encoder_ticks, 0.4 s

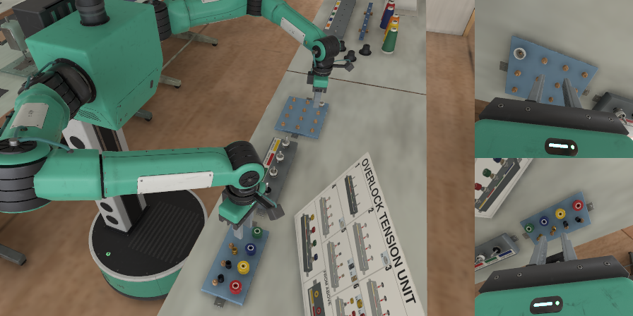R joints 115 48 -122 94 -75 77 -126, 624 -319 160, 0 -1 -100, -24 -97 1, 27. L joints 91 50 -98 86 -88 82 -133, 656 342 86, -1 -1 -100, 19 -98 1, 34. Torso joints 630. Base. Camera 799 -753 848, -28 66 -70, 93 37 -2
3359,2591,663,3121,1200,2922,614,27,3088,2614,928,3024,1045,2986,535,34,630,0,0,2048

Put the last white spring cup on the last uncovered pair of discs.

3358,2591,662,3120,1199,2921,613,27,3066,2657,928,2953,1042,2968,468,34,631,0,0,2048
